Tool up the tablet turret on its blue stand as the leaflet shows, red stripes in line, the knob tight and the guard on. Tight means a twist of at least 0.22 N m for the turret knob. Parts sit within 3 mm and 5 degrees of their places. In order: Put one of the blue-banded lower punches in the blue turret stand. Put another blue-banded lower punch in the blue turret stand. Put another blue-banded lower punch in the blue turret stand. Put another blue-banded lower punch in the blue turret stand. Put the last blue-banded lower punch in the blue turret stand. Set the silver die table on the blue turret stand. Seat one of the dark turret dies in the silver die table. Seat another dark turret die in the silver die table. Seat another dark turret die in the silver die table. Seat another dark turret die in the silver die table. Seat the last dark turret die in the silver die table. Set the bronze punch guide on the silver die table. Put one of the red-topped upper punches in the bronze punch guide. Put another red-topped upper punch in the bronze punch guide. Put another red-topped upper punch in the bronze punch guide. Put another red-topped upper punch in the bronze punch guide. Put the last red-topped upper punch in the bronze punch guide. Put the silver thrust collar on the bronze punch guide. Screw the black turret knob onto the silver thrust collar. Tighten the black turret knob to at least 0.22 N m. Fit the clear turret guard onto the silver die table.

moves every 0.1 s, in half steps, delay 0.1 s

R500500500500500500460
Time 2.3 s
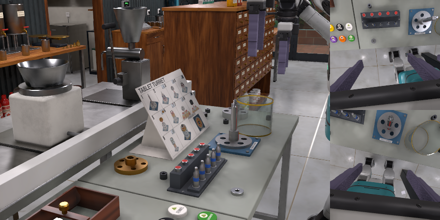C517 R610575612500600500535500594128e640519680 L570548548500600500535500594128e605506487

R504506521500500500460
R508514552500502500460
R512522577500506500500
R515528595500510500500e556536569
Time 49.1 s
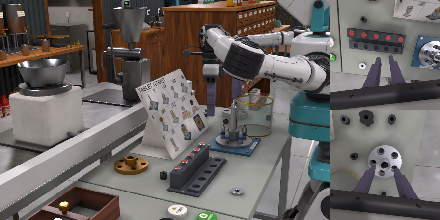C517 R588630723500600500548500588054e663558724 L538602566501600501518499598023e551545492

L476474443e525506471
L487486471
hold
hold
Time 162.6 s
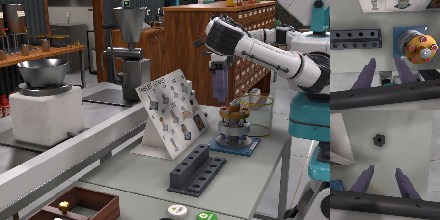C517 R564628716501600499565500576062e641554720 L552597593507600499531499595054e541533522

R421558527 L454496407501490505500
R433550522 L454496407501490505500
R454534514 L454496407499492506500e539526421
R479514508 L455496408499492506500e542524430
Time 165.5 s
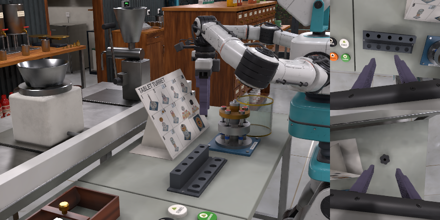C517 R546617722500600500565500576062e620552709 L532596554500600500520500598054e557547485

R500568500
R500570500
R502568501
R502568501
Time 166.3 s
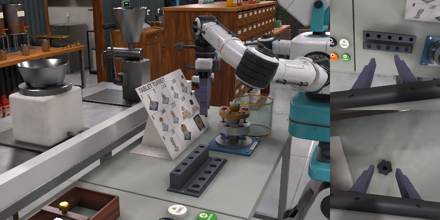C517 R546647722500600500565500576062e619565709 L532596554500600500520500598054e557547485

R500536500
R500518500
hold
hold
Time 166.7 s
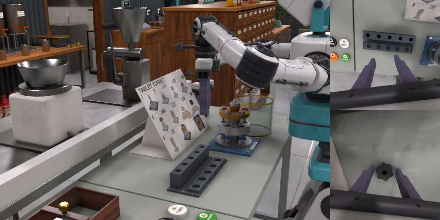C517 R546654722500600500565500576062e618569708 L532596554500600500520500598054e557547485

hold
R499498502501500498460
R500500500501500498460
R498500499500500500460
R500500500500500500460
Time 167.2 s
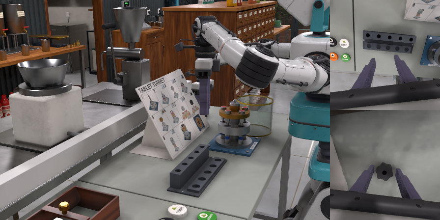C517 R546654722501600500565500576055e618569708 L532596554500600500520500598054e557547485

R500500500500500500490
R500500500500500500490
R500500500500500500490
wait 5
R500468496
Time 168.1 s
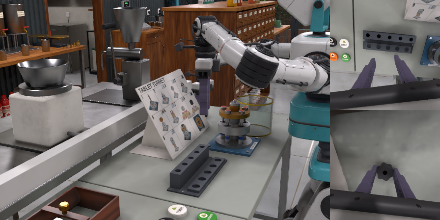C517 R546654723501600500565500576047e618569708 L532596554500600500520500598054e557547485

R503438488
R508420467
R514422446
R518432427
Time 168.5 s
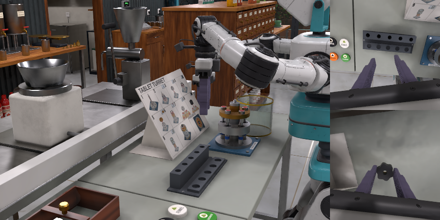C517 R547640717500600501565500576047e621563710 L532596554500600500520500598054e557547485

R521444415
R523454408e516466505
R524458407
R525460405
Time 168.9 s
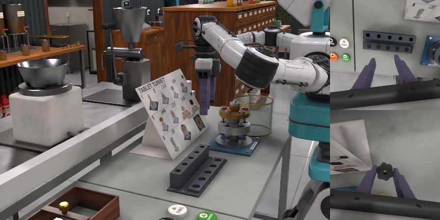C517 R552629699500600501565499576047e625555713 L532596554500600500520500598054e557547485

R523458404
R523458404
R525460405
R524458407
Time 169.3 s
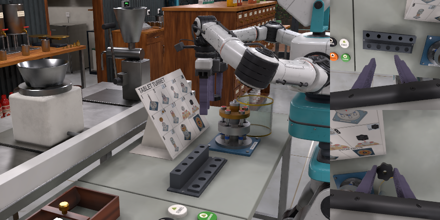C517 R557619678500600501565499576047e625550711 L532596554500600500520500598054e557547485

R524458407
R521458407e476468474
R522460406e475462468
R524460407e472466465
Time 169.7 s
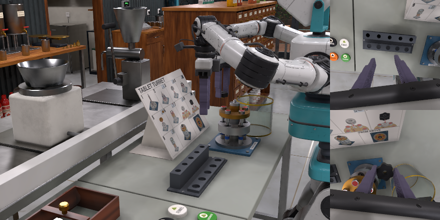C517 R562610658500600501565499576047e620544707 L532596554500600500520500598054e557547485

R524460407
R524462407
R523468408
R517486426
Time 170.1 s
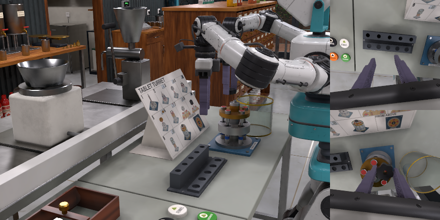C517 R567602637500600501565499576047e613537698 L532596554500600500520500598054e557547485

R512504449
R507508474
hold
hold
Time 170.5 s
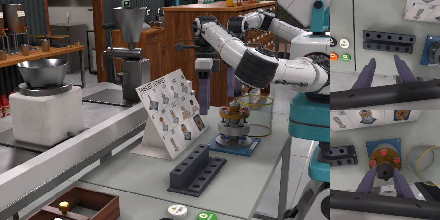C517 R569602628501600500565499576047e608535691 L532596554500600500520500598054e557547485

hold
R501508503499500502500
R503518502
R502522501
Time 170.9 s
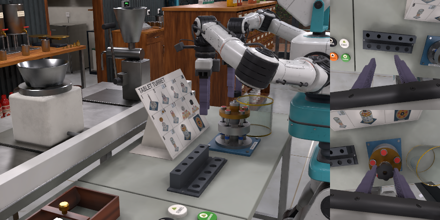C517 R569603628500600500565500576047e609535692 L532596554500600500520500598054e557547485

R500520500
R500512500
hold
hold
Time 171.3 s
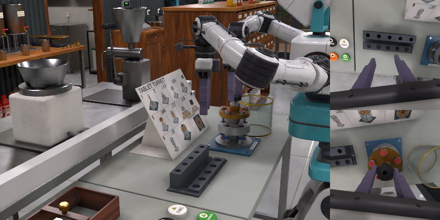C517 R569606628500600500565500576047e608537692 L532596554500600500520500598054e557547485

R499500502500544500500e505486499
R499502502500586500500
R499502502500600500500
R499502502500602500500
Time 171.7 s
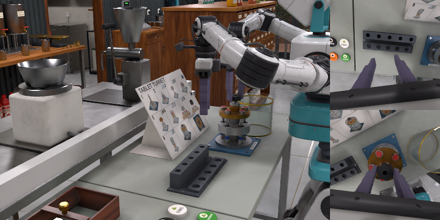C517 R569606628500600500590500544046e609535692 L533596554500600500520500598054e557547485

R499502502500602500500e510470492
R499502502500602500500
R499502502500602500500
R499502502500602500500
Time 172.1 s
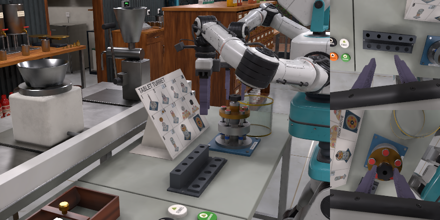C517 R569606628500600500595500469046e611529690 L533596554500600500520500598054e557547485

R499502502500602500500e510470487
R497502501500602500500
R496502502500602500500
R496502502500602500500
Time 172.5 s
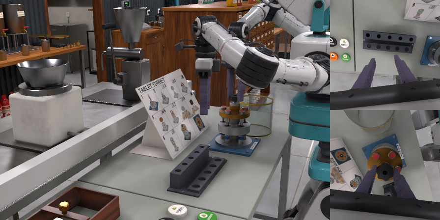C517 R570606628500600500547500412046e612523688 L533596554500600500520500598054e557547485

R496502502500602500500e514468480
R496502502500602500500
R496502502500602500500
R496502502499602502500
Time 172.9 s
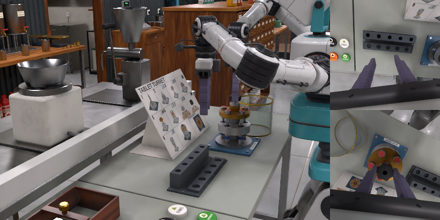C517 R570607628500600500472500404046e615517683 L533596554500600500520500598054e557547485

R498502503499600502500
R498502503500600500500e516466470
R498502503500602500500
R498502503500602500500
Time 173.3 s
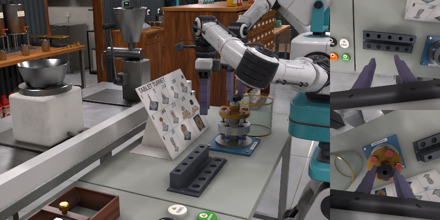C517 R570607628500600500414500450046e618510678 L532596554500600500520500598054e557547485

R498502503500602500500
R498502503500596500500
R498500503502560501500
hold
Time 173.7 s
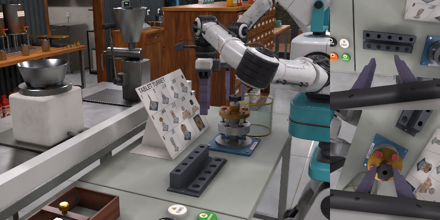C517 R569607627500600499402500518046e621504670 L533596554500600500520500598054e557547485

hold
hold
R500500500500500500500
hold
hold
hold
R500500500500500500512
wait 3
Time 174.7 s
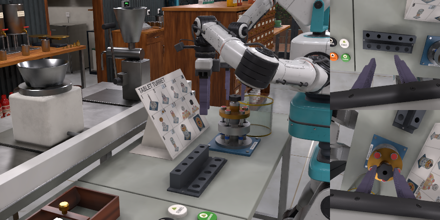C517 R569607627500600499403500522046e621503669 L532596554500600500520500598054e557547485

hold
hold
R499500502500482500500
R499500502502440501500
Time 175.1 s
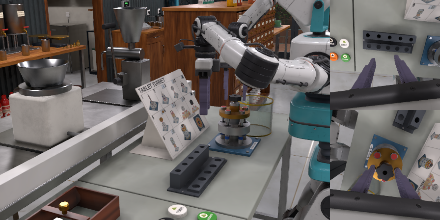C517 R569607628500600499402500522058e621503669 L532596554500600500520500598054e557547485

R499502502502406501500
R499502502500392500500
R499500502500390500500
R500500500500392500500
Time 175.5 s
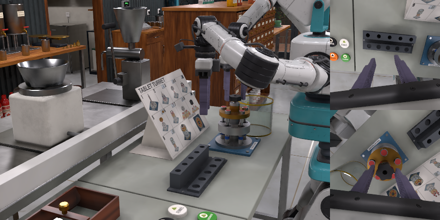C517 R569607628500600500408499462058e619508676 L532596554500600500520500598054e557547485

R500500500502392501500
R500500500502392501500
R502500501500390500500e488530523
R500502500500390500500
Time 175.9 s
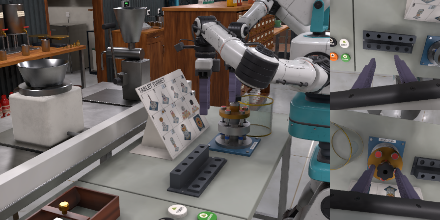C517 R569607628499600500465500406058e615516683 L532596554500600500520500598054e557547485

R500502500500392500500
R500500500500392500500
R500500500500392500500
R500500500500392500500e491526511
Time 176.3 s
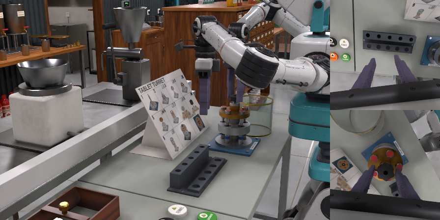C517 R569607628499600500546500411058e613524688 L532596554500600500520500598054e557547485

R500500500500390500500
R500500500502390501500
R500500500502392501500 L500500500
R500500500500392500500e491524506
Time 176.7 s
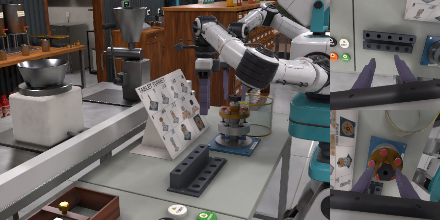C517 R569607628499600500597501474058e611530691 L532596554500600500520500598054e557547485

R500500500500390500500
R500500500500390500500
R501502498501392498500
R500502500502392501500e493516500
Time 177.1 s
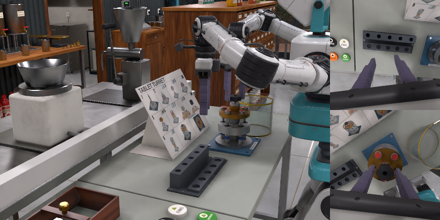C517 R569607628500600499585501553058e609536692 L532596554500600500520500598054e557547485

R500500500502390501500
R500500500500390500500
R500500500500392500500
R500500500502392501500
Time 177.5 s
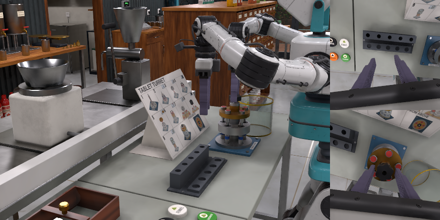C517 R569607628500600500518501598058e607541693 L532596554500600500520500598054e557547485

R500500500502408501500
R500500500500450500500
hold
hold
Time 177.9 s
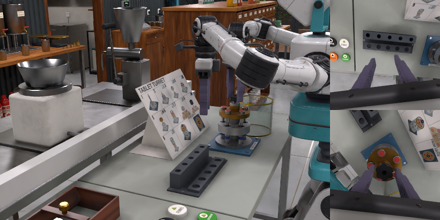C517 R569607628499600499457500590058e606545694 L532596554500600500520500598054e557547485

R500500500500500500460
R500500500500500500460
R500500500500500500460
Re501492498
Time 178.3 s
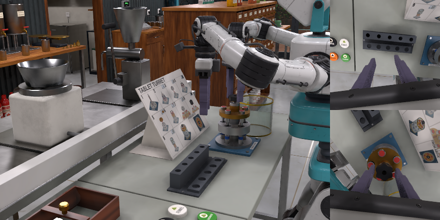C517 R569607628500600499456501590048e606545694 L532596554500600500520500598054e557547485

R498500503502500501490
R498500503502500501490
R498500503502504501490
R498500503502538501500
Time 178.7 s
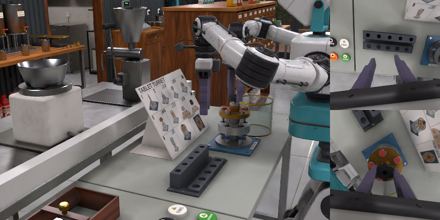C517 R569607628500600499456501590047e606544694 L532596554500600500520500598054e557547485

R498500503503582499500
R498500503501604498500
R498500503500610500500e508476498
R498500503500610500500
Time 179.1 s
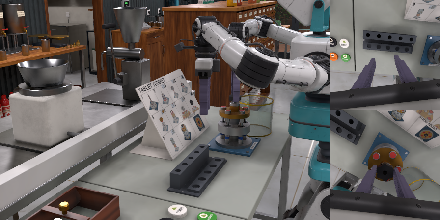C517 R569607628500600499514501599047e607542693 L532596554500600500520500598054e557547485

R498500503500610500500
R498500503500610500500e508474495
R498500503500610500500
R498500503500612500500
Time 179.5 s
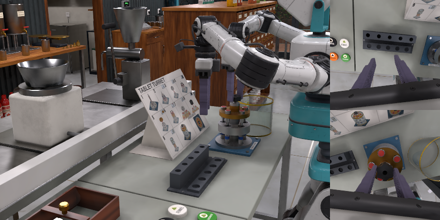C517 R569607628499600500582501557047e608537692 L532596554500600500520500598054e557547485

R498500503500612500500
R498500503500610500500e510470492
R498500503500610500500
R498500503500610500500
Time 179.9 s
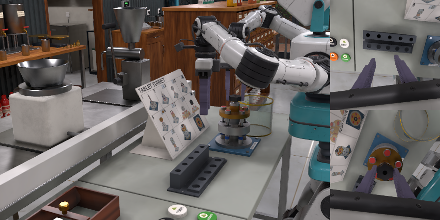C517 R569607628499600500598501479047e610531691 L532596554500600500520500598054e557547485

R498500503498610499500e512470488
R498500503498612499500
R498500503500612500500
R498500503500610500500
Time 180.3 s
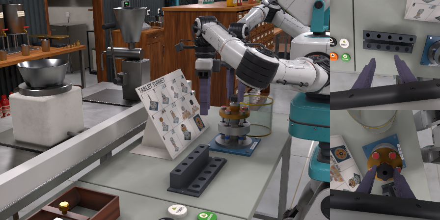C517 R569607628499600500550500414046e612525688 L533596554500600500520500598054e557547485

R498500503500610500500e512468479
R498500503498610499500
R498500503498610499500
R498500503498610499500e514464473
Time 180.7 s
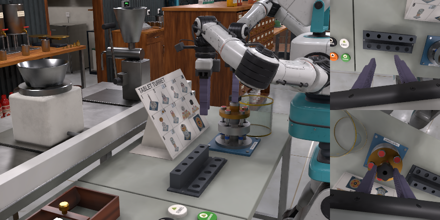C517 R569607628500600500471500404046e615518684 L532596554500600500520500598054e557548485

R498500503498612499500
R498500503500612500500
R498500503500610500500
R498500503500610500500
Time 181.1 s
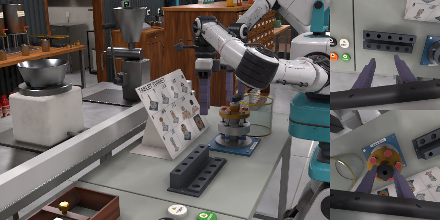C517 R569607628500600500410500456046e617511678 L532596554500600500520500598054e557547485

R498500503500608500500
R498500503502574501500
R498500503502530501500
hold
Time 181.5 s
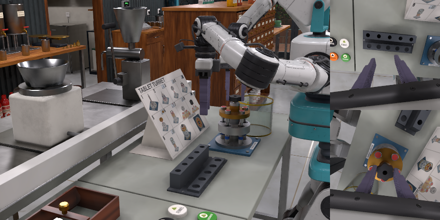C517 R569607628500600499402500517046e620505671 L532596554500600500520500598054e557547485

hold
R500500500500500500500
hold
hold
hold
R500500500500500500512
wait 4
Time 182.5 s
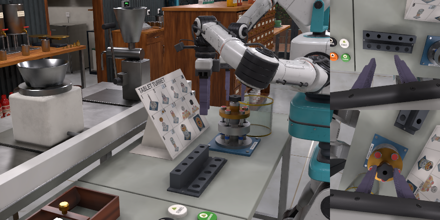C517 R569607628500600499402500518052e620505671 L532596554500600500520500598054e557547485

hold
R499500502500490500500
R499500502502450501500
R499500502502412501500
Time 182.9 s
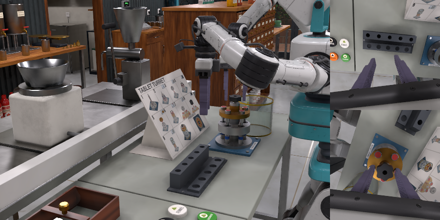C517 R569607628500600500401500510058e620505671 L532596554500600500520500598054e557547485

R499502502500396500500
R499500502500392500500
R500500500500390500500
R500500500500390500500
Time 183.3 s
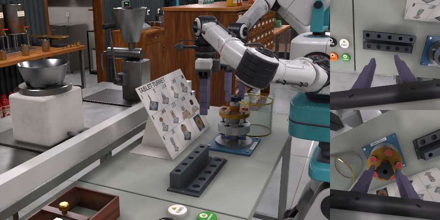C517 R569607628500600500423500436058e617512679 L532596554500600500520500598054e557547485

R500500500500392500500
R500500500500392500500e490528520
R500500500500392500500
R500500500499392502500
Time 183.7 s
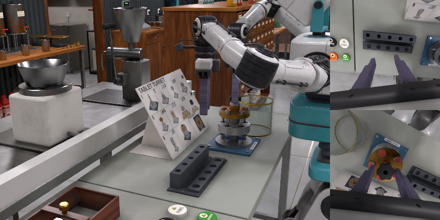C517 R569607628500600500495500400058e614519685 L532596554500600500520500598054e557548485

R500502500499392502500
R500502500502392501500
R501500498502390501500e489524510
R501500498500390500500
